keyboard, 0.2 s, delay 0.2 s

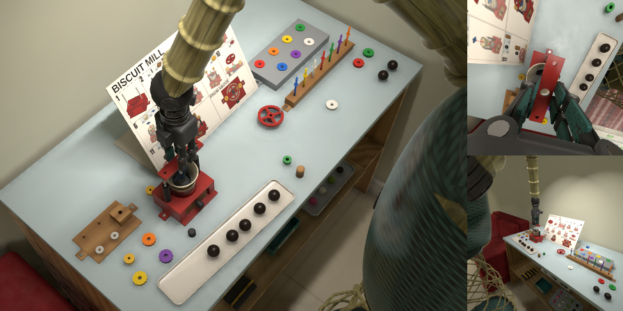R -123 1062 727, 0 100 -1, 77 0 -64, 28. Base. Camera 2062, 0 83 56, 100 0 0

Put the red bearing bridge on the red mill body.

> f15 x28
